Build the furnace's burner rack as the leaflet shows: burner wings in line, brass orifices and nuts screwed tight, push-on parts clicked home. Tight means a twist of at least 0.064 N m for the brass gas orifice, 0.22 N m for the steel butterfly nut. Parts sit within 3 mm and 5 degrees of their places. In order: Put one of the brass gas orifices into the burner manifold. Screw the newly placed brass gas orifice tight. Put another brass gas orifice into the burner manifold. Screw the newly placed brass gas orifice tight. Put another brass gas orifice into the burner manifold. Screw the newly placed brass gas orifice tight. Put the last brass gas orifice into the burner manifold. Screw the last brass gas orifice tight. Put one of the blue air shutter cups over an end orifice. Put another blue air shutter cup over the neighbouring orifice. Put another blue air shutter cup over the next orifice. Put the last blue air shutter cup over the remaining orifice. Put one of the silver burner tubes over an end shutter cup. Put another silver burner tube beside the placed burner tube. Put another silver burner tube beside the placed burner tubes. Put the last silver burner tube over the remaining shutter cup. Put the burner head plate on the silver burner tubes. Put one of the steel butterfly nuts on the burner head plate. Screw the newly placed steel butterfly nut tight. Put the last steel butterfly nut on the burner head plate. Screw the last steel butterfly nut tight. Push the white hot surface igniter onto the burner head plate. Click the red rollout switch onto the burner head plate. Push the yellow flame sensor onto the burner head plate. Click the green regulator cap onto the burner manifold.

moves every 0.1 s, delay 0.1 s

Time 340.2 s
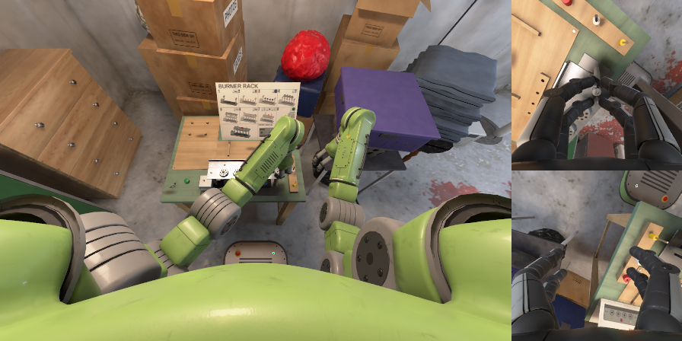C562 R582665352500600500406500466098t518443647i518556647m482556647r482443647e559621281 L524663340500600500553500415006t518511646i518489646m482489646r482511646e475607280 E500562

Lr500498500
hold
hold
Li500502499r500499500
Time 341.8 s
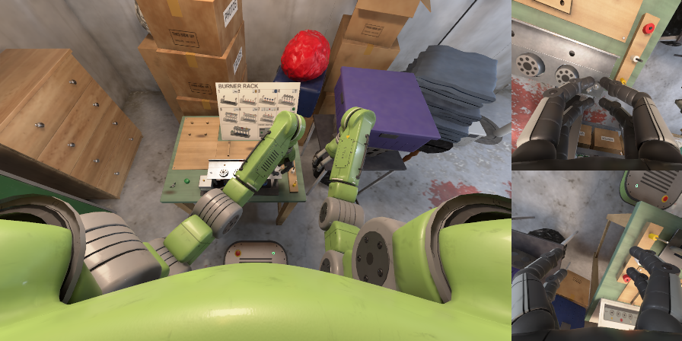C562 R582665352500600500406500466098t518443647i518556647m482556647r482443647e559622281 L524658340500600499588500547007t518511646i518489646m482489646r482511646e476611282 E500562

L499499499500449500500
L499499499500449501500
L499499499500449501500
L499499499500449500500
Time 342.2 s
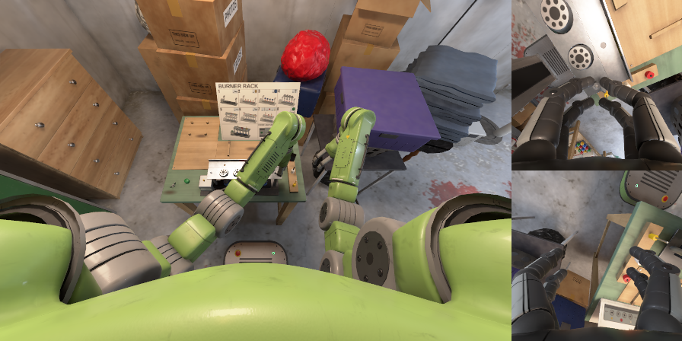C562 R582665352500600500406500466098t518443647i518556647m482556647r482443647e559622281 L524658340500600500530500595007t518511646i518489646m482489646r482511646e477615282 E500562

L499500499500449500500
L499500499500448500500
L499500499500451500500
L499508498500463500500
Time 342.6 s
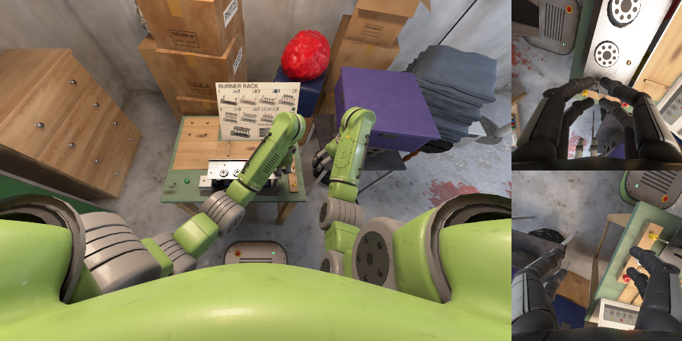C562 R582665352500600500406500466098t518443647i518556647m482556647r482443647e559622281 L524658340500600500455500589007t518511646i518489646m482489646r482511646e477619283 E500562

L499514499500480500500
L499511499500512500500
L499504499500540500500
L499500499500552500500
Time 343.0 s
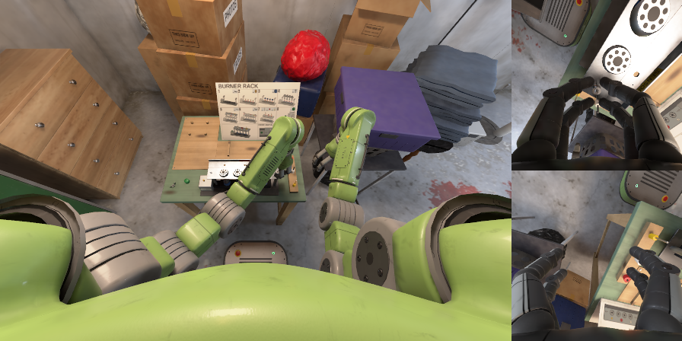C562 R581665352500600500406500466098t518443647i518556647m482556647r482443647e559622281 L524662340500600500466500594008t518511646i518487647m482489646r482512646e477621283 E500562

L499499498500555499500
L499499499500555499500r500499500
L498500499500554500500r500498500
L499500499501554500500i500503499
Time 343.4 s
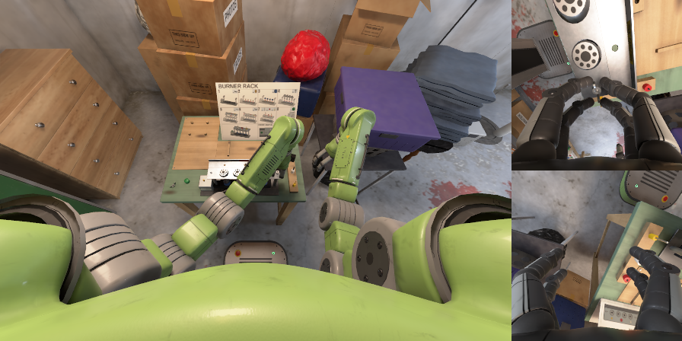C562 R582665352500600500406500466098t518443647i518556647m482556647r482443647e559622281 L524662340500600499546501589009t518511646i518487647m482489646r482513647e476617282 E500562

L499500499500551499500
L499499499500531499500i500504499r500497499
L499499500500510500500
Li500505499r500496499e499491499
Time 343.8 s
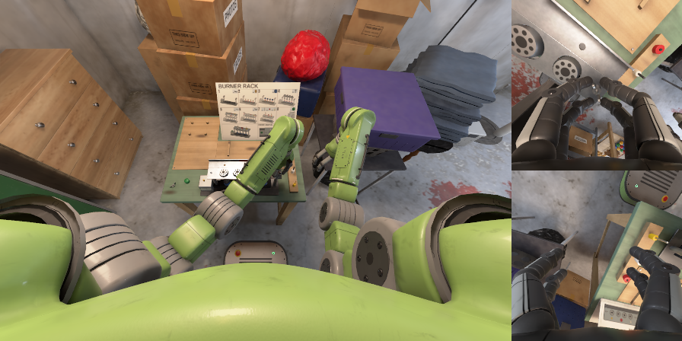C562 R582665352500600500406500466098t518443647i518556647m482556647r482443647e559622281 L524662340500600499582501557010t518511646i518486647m482489646r482513647e476615282 E500562

Li500506498
Lr500495499
Lr500495498
Li500507497e499497499
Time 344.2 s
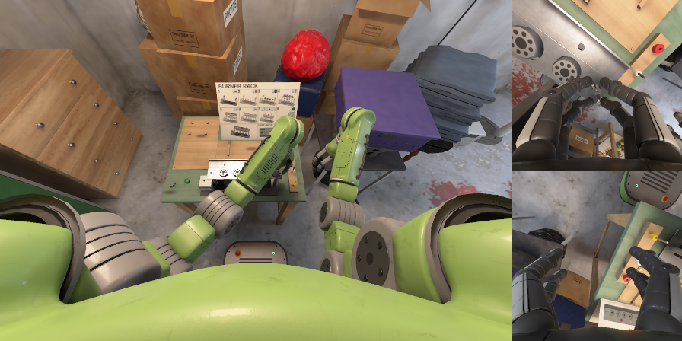C562 R582665352500600500406500466098t518443647i518556647m482556647r482443647e559622281 L524662340500600499582501557010t518511646i518486647m482489646r482513647e476614282 E500562

Li500508497
hold
Lr500495498
Li500508497
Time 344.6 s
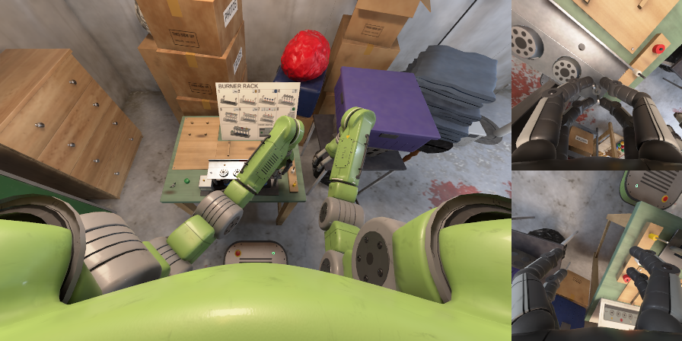C562 R582665352500600500406500466098t518443647i518556647m482556647r482443647e559622281 L524663340500600499582501557009t518511646i518487647m482489646r482512647e476614282 E500562

L499499499t500505500i500515493m500495500r500485493
hold
Li500513494r500487494
Li500509496
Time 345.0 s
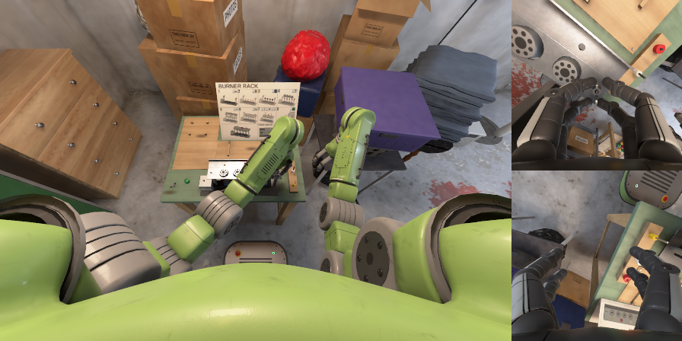C562 R581665352500600500406500466098t518443647i518556647m482556647r482443647e559621281 L524663340500600499582501557007t518516646i518493644m482485646r482507645e476614281 E500562

hold
Lr501492496
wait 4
L499498499
hold
L499497499
hold
hold
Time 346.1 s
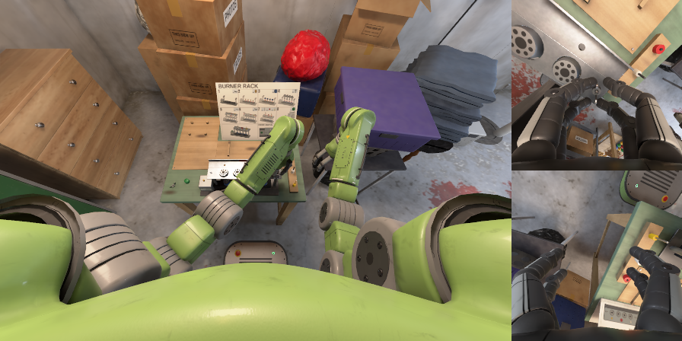C562 R581665352500600500406500466098t518443647i518556647m482556647r482443647e559621281 L524662340500600499582501558008t518516646i518493645m482484647r482506645e476614281 E500562

hold
L499498499501515500500
L499498499501529499500
L499498499500530499500
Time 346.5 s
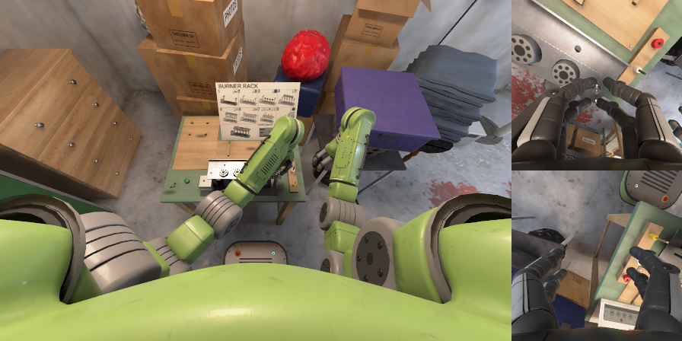C562 R581665352500600500406500466098t518443647i518556647m482556647r482443647e559621281 L524662340500600500592500539009t518516646i518492645m482484647r482507645e475613281 E500562

L498498499500526500500
L499498500500524500500
L499499499500523500500
L499499499500523500500
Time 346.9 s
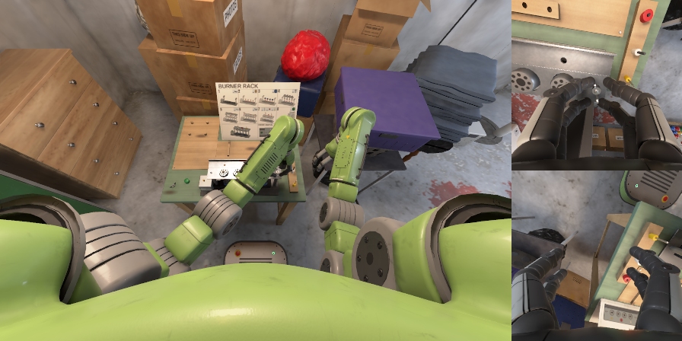C562 R582665352500600500406500466098t518443647i518556647m482556647r482443647e559621281 L524662340500600500600500503011t518516646i518489646m482484647r482510646e475611281 E500562

L499499499500522500500
L499499499500514500500
hold
Li501514494
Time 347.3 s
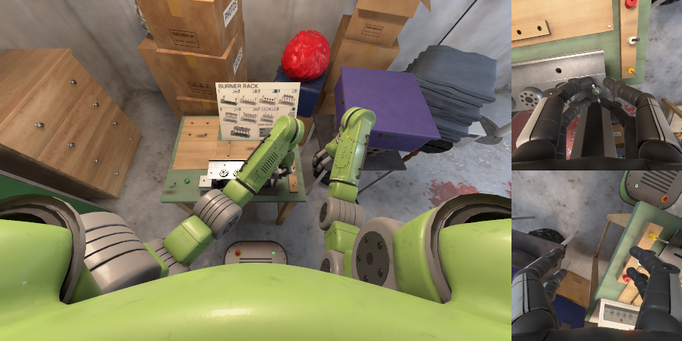C562 R582665352500600500406500466098t518443647i518556647m482556647r482443647e559622281 L524662340500600499598500483013t518516646i518488646m482484647r482512646e475610281 E500562

Li501514494r499485494
hold
hold
L499501499
L499501498
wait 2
L499501498500511500500
L499501498500519500500
L498501498500514500500
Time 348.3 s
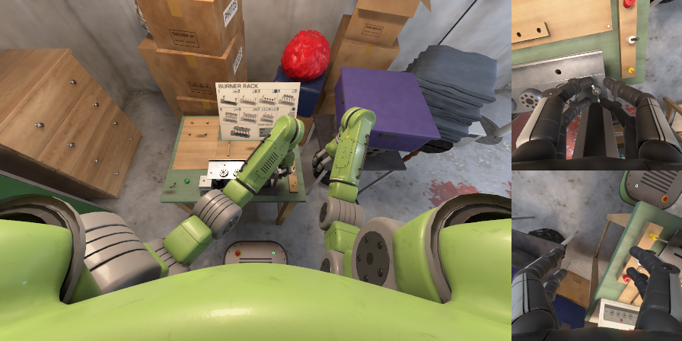C562 R581665352500600500406500466098t518443647i518556647m482556647r482443647e559622281 L524662340500600500596500473013t518516646i518488646m482484647r482513647e475609281 E500562

hold
hold
hold
Li500499500r500490496
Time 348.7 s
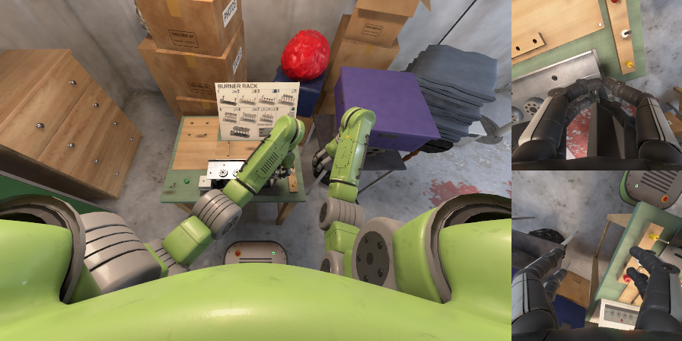C562 R581665352500600500406500466098t518443647i518556647m482556647r482443647e558622281 L524662339500600500594500465000t518516646i518502640m482484647r482510646e475609281 E500562

Li500498501r500499500
L497501502500500500500r500504501
Lt500501500i500496502m500498500r500504501
L498501501t500502500i500495502r500503500
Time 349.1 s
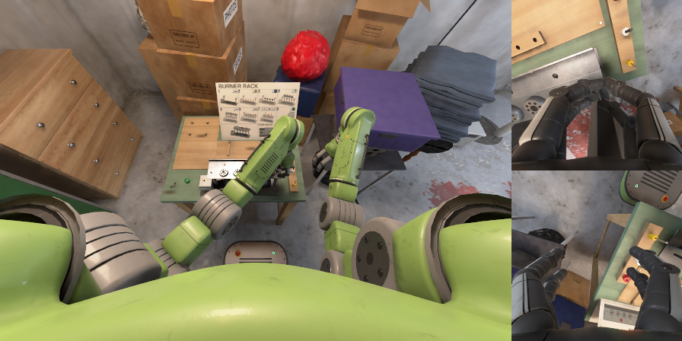C562 R581665353500600500406500465098t518443647i518556647m482556647r482443647e559622282 L524662340500600499594500465000t518516646i518503639m482484647r482511646e475609281 E500562

Lt500499500m500499500
Lt500499500i500494502
Li500493503
L498499500i500493503
L498495500i500492504
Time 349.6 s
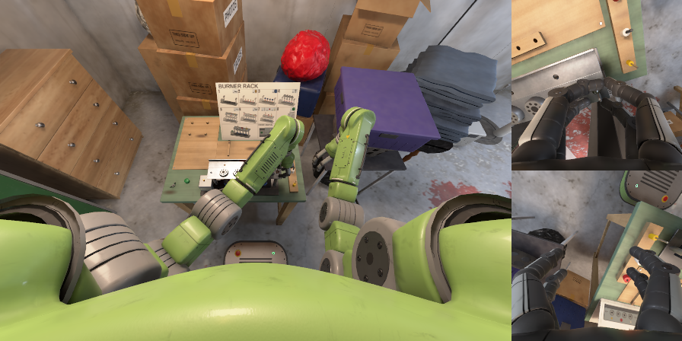C562 R581665353500600500406500466098t518443647i518556647m482556647r482443647e559622281 L524662340500600499594500465000t518516646i518502639m482482647r482514646e475609281 E500562

L498491500
L498489500i500494503r500499500
L499490499i500498501
L499494498i500493502r500503500
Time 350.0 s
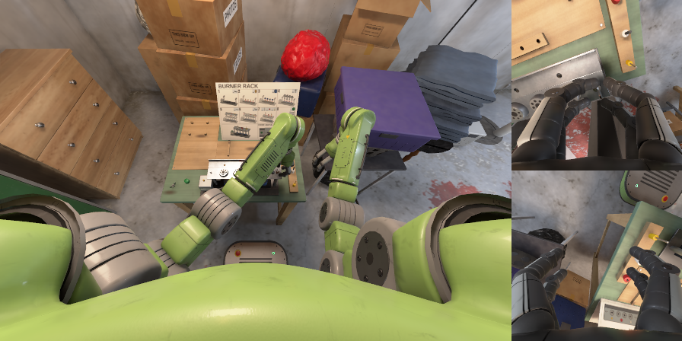C562 R581665352500600500406500466098t518443647i518556647m482556647r482443647e559621281 L524659340500600500594500465006t518517646i518494642m482482647r482514646e475607281 E500562

Lt500501500i500492503
Li500491503
Li500494502
Li500496501
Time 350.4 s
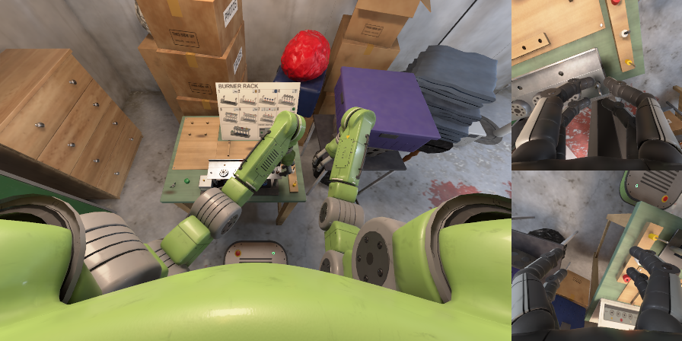C562 R582665352500600500406500466098t518443647i518556647m482556647r482443647e559622281 L524658340500600500594500465015t518517646i518486645m482482647r482517646e475607281 E500562

Li500497501
L499499499
hold
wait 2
L499500499500478500500i500501500m500501500r500499500
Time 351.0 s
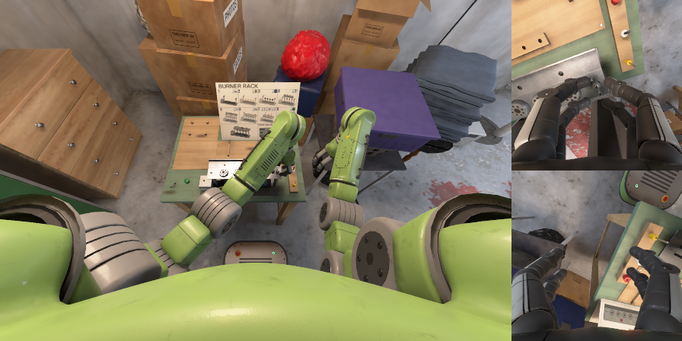C562 R582665352500600500406500466098t518443647i518556647m482556647r482443647e559622281 L524658340500600499594500465019t518517646i518483646m482482647r482517646e475607281 E500562

L499502500501459500500t500495499i500508498m500508498r500493498
L499509500501464500500t500499500i500502500m500502500r500499500
L499515499500477500500t500497499i500505498m500505498r500495498
L499510499500488500500t500492497i500512495m500512495r500488496
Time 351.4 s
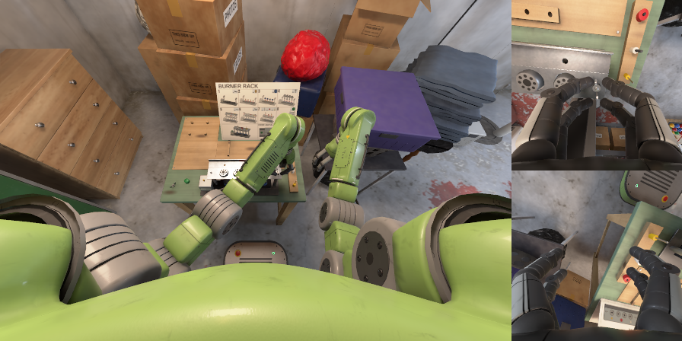C562 R582665352500600500406500466098t518443647i518556647m482556647r482443647e559622281 L524662340500600500599500514012t518515646i518487646m482487646r482513645e476612281 E500562

L499503499t500499500i500501500m500501500r500499500
Lt500498499i500504499m500504499r500497499
Lt500505502i500492503m500492503r500508503
Lm500494503r500506503
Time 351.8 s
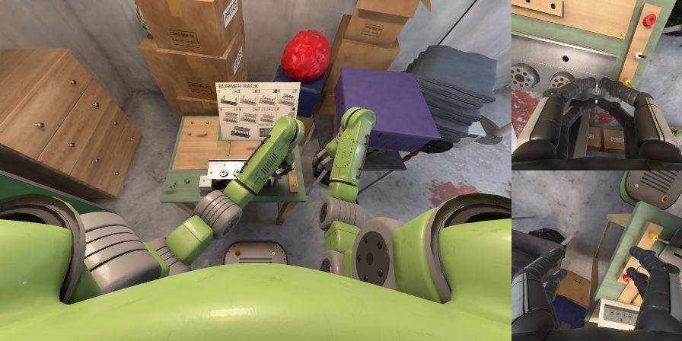C562 R582665352500600500406500466098t518443647i518556647m482556647r482443647e559622281 L524662340500600500598500517006t518512645i518490645m482490645r482510644e476612281 E500562

Lt500503502m500494502r500505502
Li500498501
hold
Lt500501500i500510499m500499500r500491499
Li500514495r500487495
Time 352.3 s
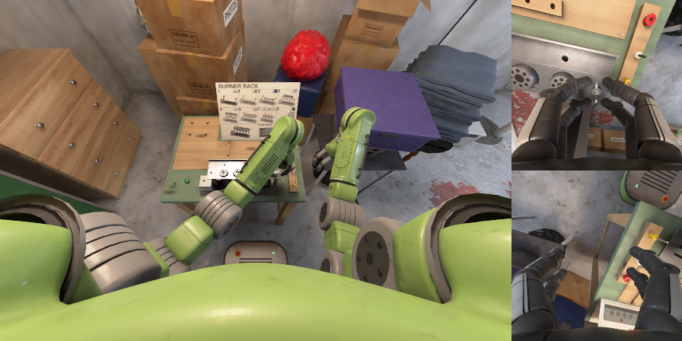C562 R582665352500600500406500466098t518443647i518556647m482556647r482443647e559622281 L524662340500600500599500517013t518515647i518486647m482484647r482513646e475612281 E500562

Li500513495r500488495
Li500510495r500491496
Li500514493r500486493
hold
Li500514493r500486493
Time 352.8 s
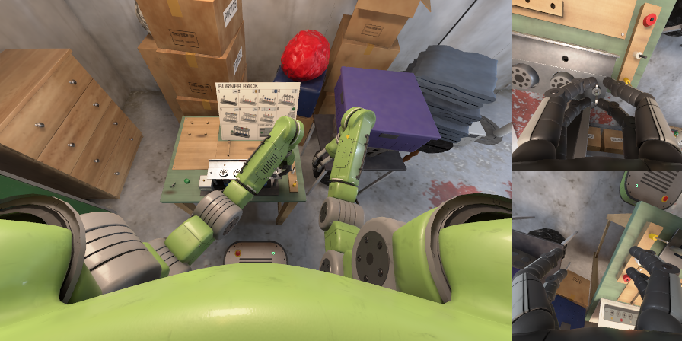C562 R582665352500600500406500466098t518443647i518556647m482556647r482443647e559621281 L524663340500600500598500518007t518516647i518493645m482484647r482507644e475612281 E500562

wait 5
L499498499
hold
hold
L499497499500511499500
L499497499500521499500
L499498499501524500500
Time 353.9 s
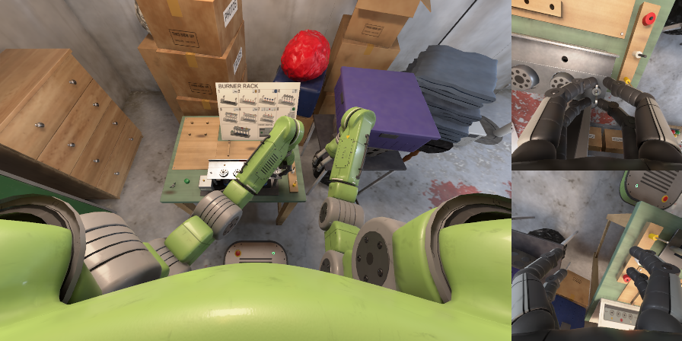C562 R581665352500600500406500466098t518443647i518556647m482556647r482443647e559621281 L524662340500600500600500508008t518516647i518492645m482484647r482507645e475612281 E500562

L499498499501522500500
L499498499500514500500
hold
Lr500490496
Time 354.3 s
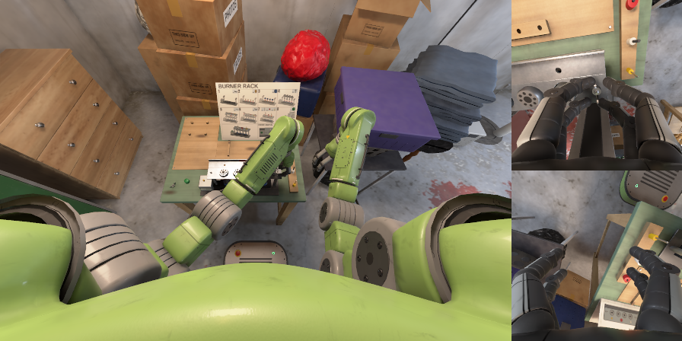C562 R581665352500600500406500466098t518443647i518556647m482556647r482443647e559622281 L524662340500600500599500483010t518516647i518490646m482484647r482510646e475611281 E500562

hold
Li500513494r500492497
Li500504499r500497499
Li500499500r500500499
Lt500502500i500498500m500498500r500500499
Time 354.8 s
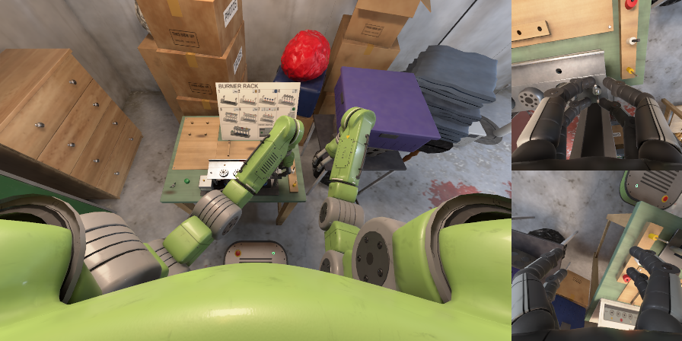C562 R582665352500600500406500466098t518443647i518556647m482556647r482443647e559622281 L524662340500600500599500483011t518516647i518489646m482484647r482512646e475611281 E500562

L499499499500501500500t500503500i500498499m500497500r500501499
Lr500501500
Lt500501500i500499500m500499500r500501500
hold
hold
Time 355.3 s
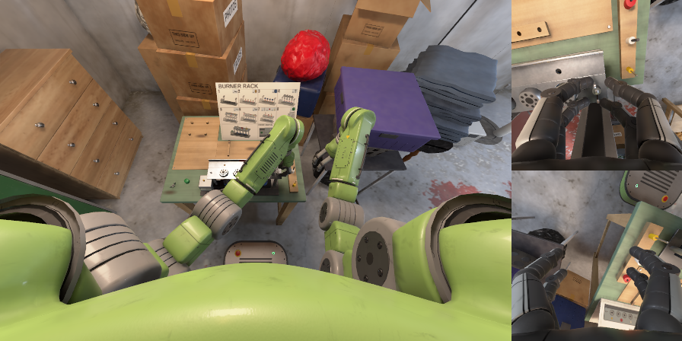C562 R582665352500600500406500466098t518443647i518556647m482556647r482443647e559622281 L524662340500600500598500482016t518519647i518487646m482481647r482513646e475611281 E500562

Lt500499500i500496500r500504500
L499498499
L499492499r500504501
L498483499500499500500i500498501
L490472499500495500500
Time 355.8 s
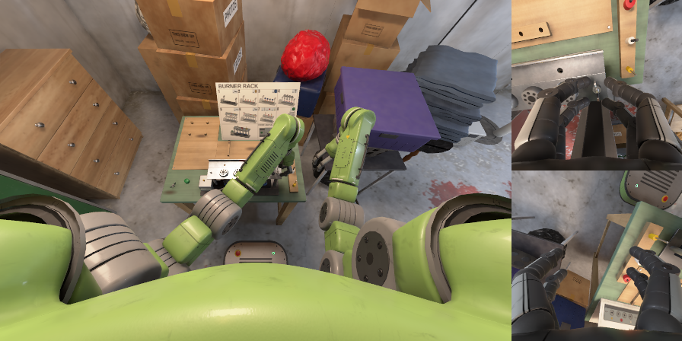C562 R582665352500600500406500466098t518443647i518556647m482556647r482443647e559622281 L524658340500600500598500483019t518518647i518483646m482481647r482517646e475609281 E500562

L480465499500489500500
L466472499500481500500
L454485499500473500500
L448496499499470500500e478508490
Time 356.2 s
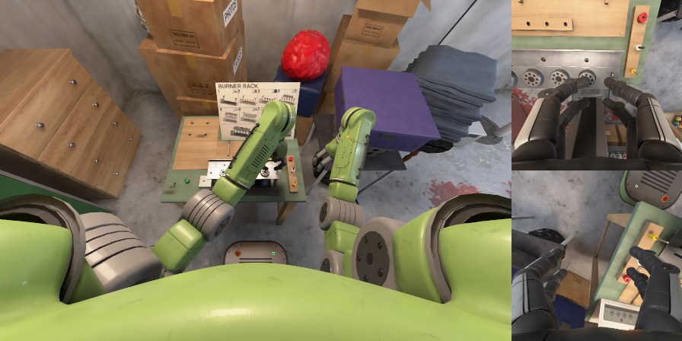C562 R581665352500600500406500466098t518443647i518556647m482556647r482443647e558621281 L510647340501600501599499510020t518518647i518482647m482481647r482518647e468606278 E500562

Re500497501 L447502500499469501500e479514490
L448506500499469501500
L448508500500469501500
L448509499500469501500
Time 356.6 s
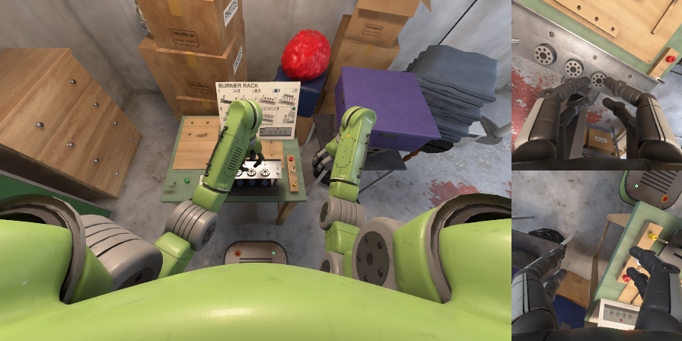C562 R582665352500600500406500465098t518443647i518556647m482556647r482443647e559620281 L488649341501600501584499554020t518518647i518482647m482481647r482518647e460611272 E500562

L447509499499469501500
L447509499499469501500
L448509499500469501500
L448509500500469501500
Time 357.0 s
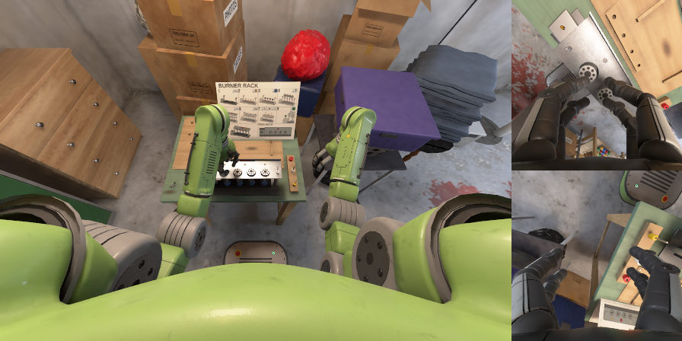C562 R582665352500600500406500465098t518443647i518556647m482556647r482443647e559620281 L466652341501600501551499586020t518518647i518482647m482481647r482518647e453615268 E500562

L448509499499470501500
Re500501501 L448509499499470501500e490501498
L448509499500469501500e491500500
L448509499500469501500e490503503
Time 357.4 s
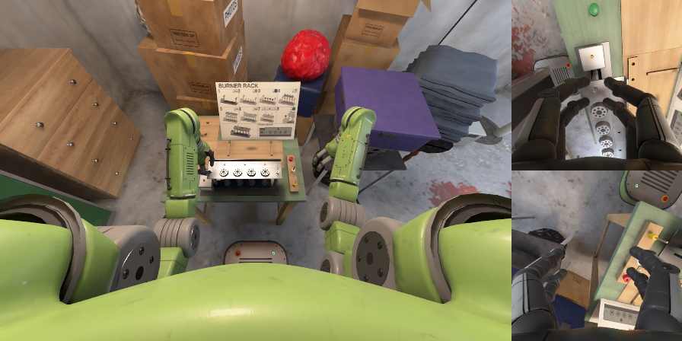C562 R582665353500600500406500466098t518443647i518556647m482556647r482443647e559621281 L443656341501600500507500600020t518518647i518482647m482481647r482518647e449617267 E500562

L449510500500470501500
L450512500500470501500
L450515499500470501500
L451519499500471501500
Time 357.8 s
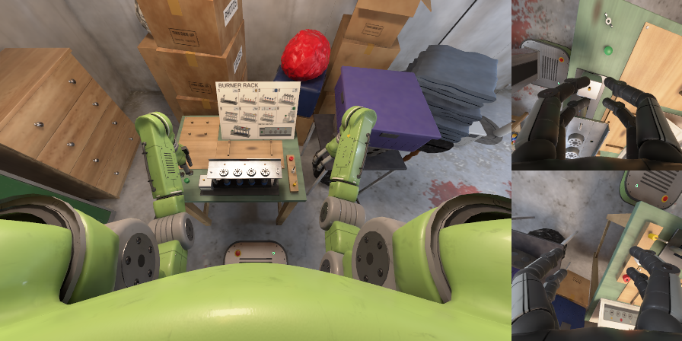C562 R582664352500600500406500466098t518443647i518556647m482556647r482443647e559620281 L421662341501600500462501593020t518518647i518482647m482481647r482518647e444620271 E500562

L453522500500473501500
L457527499501475501500
L463532499501477501500
L471536499501482501500
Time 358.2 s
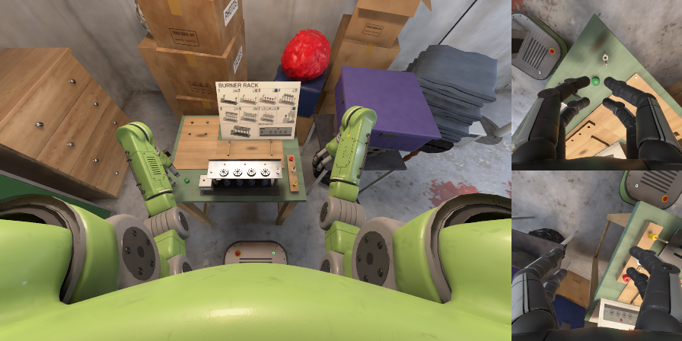C562 R582664352500600500406500466098t518443647i518556647m482556647r482443647e559620281 L402674341501600500430501572020t518518647i518482647m482481647r482518647e438626275 E500562

L480537499501488501500
L489530499500494501500
L496521500501497501500
L500512500501499501500
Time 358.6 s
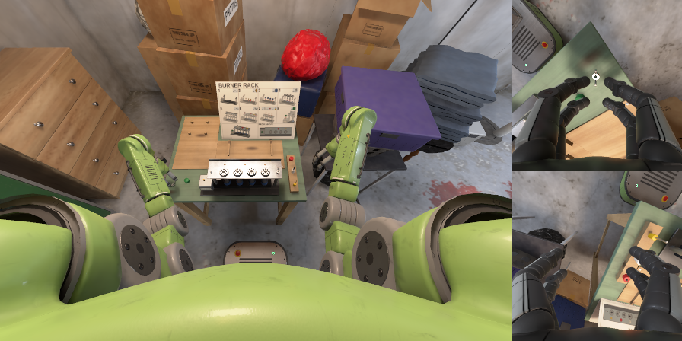C562 R582664352500600500406500466098t518443647i518556647m482556647r482443647e559620281 L396687342501600500422501562020t518518647i518482647m482481647r482518647e436630276 E500562

L501507499
hold
L500500499
hold
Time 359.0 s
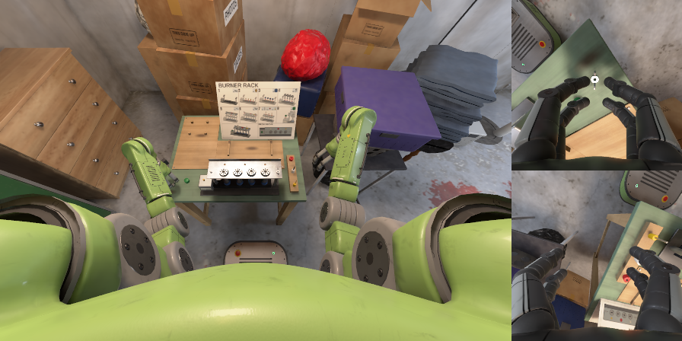C562 R582664352500600500406500466098t518443647i518556647m482556647r482443647e559620281 L396689342500600500422500563020t518518647i518482647m482481647r482518647e436631275 E500562

hold
hold
hold
hold
L501500499
hold
L501500499
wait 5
L500505497
L500512495
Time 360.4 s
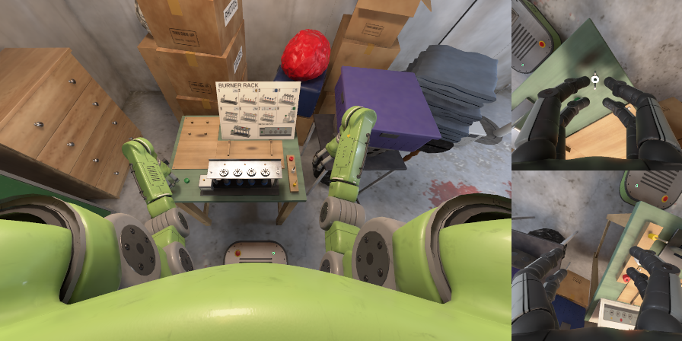C562 R582664352500600500406500466098t518443647i518556647m482556647r482443647e559620281 L397689342500600500422500563020t518518647i518482647m482481647r482518647e436632275 E500562

L500514496
L500512498
L500509498
L500506499
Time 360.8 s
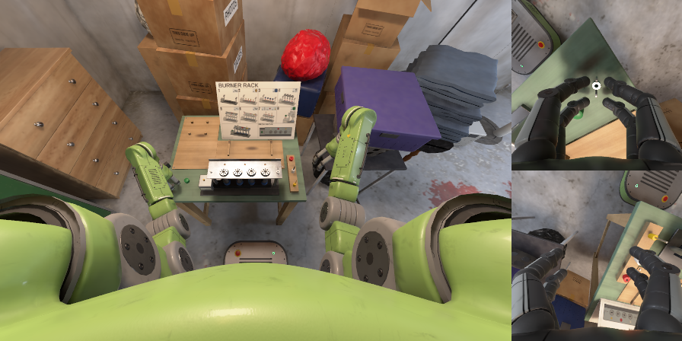C562 R582664352500600500406500466098t518443647i518556647m482556647r482443647e559620281 L397695340500600500422500563020t518518647i518482647m482481647r482518647e436633274 E500562

hold
hold
hold
Lt500487498i500511498
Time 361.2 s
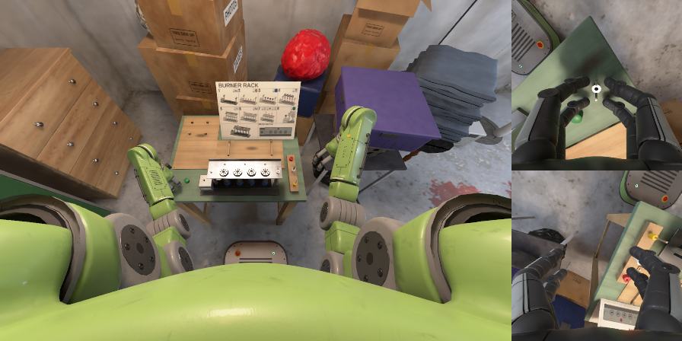C562 R582664352500600500406500466098t518443647i518556647m482556647r482443647e559620281 L397696340500600500422500563020t518518647i518482647m482481647r482518647e436633274 E500562

hold
Li500511498
Lt500496500i500507499
Lt500495499i500510497
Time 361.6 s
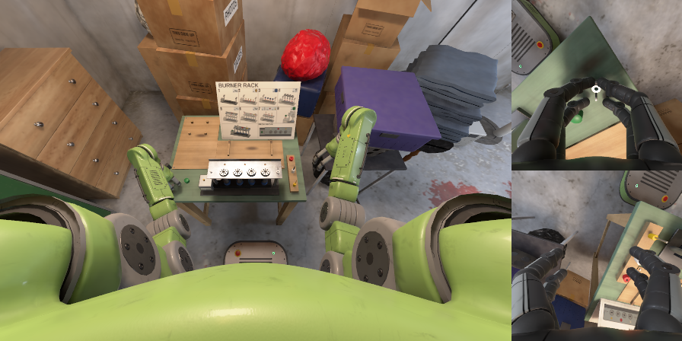C562 R582664352500600500406500466098t518443647i518556647m482556647r482443647e559620281 L397696340500600500422500563000t518507646i518491646m482481647r482518647e436633274 E500562

Lt500492498i500513495
Lt500490496i500514493
Lt500489495i500514493
Lt500488493
hold
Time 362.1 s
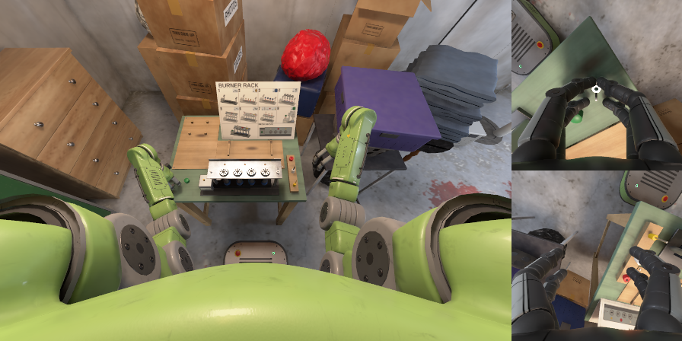C562 R582664352500600500406500466098t518443647i518556647m482556647r482443647e559620281 L397696340500600500422500563000t518506646i518492646m482481647r482518647e436633274 E500562

hold
hold
L501491499500499500500
L503482499500495500500
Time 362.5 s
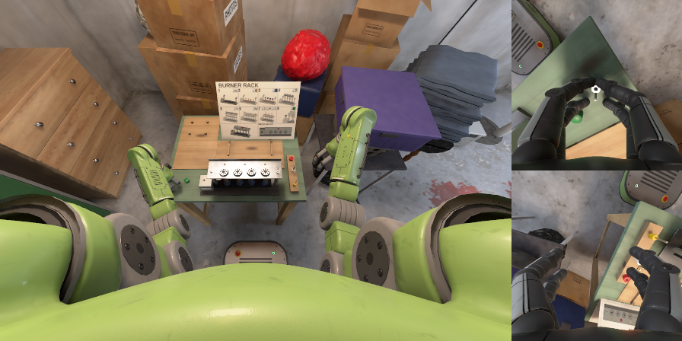C562 R582664352500600500406500466098t518443647i518556647m482556647r482443647e559620281 L397696340500600500422500562000t518505645i518491646m482481647r482518647e436633274 E500562

L511472498500482500500
L520467497500469500500
L525469498500459500500
L528476497500453500500
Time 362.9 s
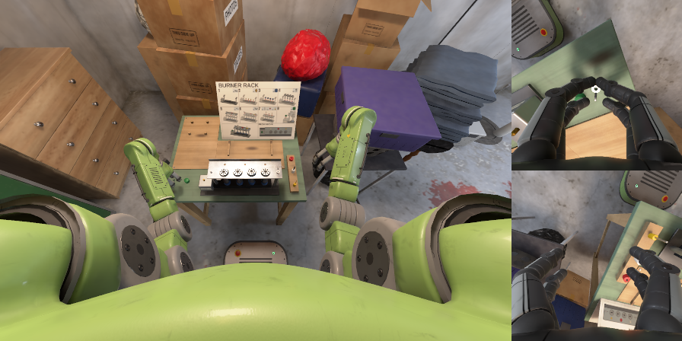C562 R582664352500600500406500466098t518443647i518556647m482556647r482443647e559620281 L403684340499600501406499533000t518505645i518491646m482481647r482518647e440632272 E500562

L528481497499452499500
L528483497499452499500
L528482497500451499500
L529482497500452499500
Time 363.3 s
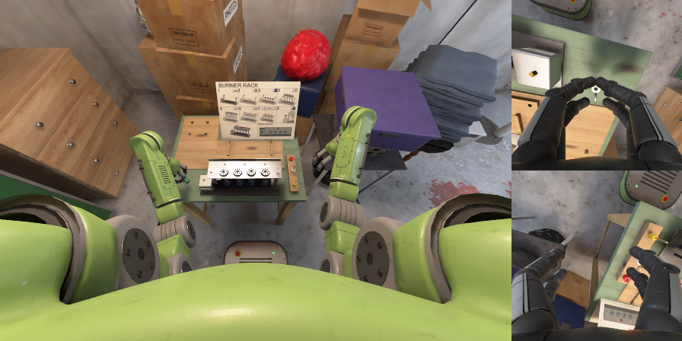C562 R582664352500600500406500466098t518443647i518556647m482556647r482443647e559620281 L415675339499600500408499462000t518505645i518491646m482481647r482518647e443633269 E500562

L529482497500452499500
L529483497500452499500
L528483497500451499500
L528483497499452499500
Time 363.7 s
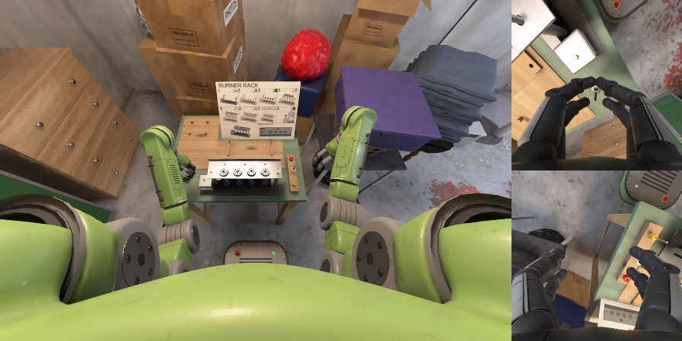C562 R582664352500600500406500466098t518443647i518556647m482556647r482443647e559620281 L427668338499600501457500410000t518505645i518491646m482481647r482518647e446632267 E500562

L528482497500452499500
L528482497500452499500
L526483497500455499500
L524485497500459499500
